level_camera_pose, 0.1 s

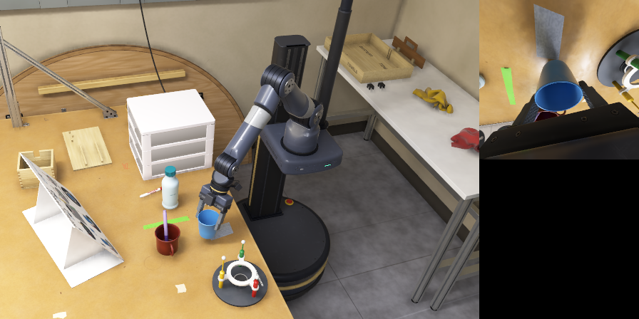R 6 1301 1245, -23 93 -29, 78 0 -62, 78. Base. Camera 1407, 6 63 77, 100 -9 0
R501825561477593471578500438078 B500500500

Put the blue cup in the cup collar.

R505816556478593471580500440068
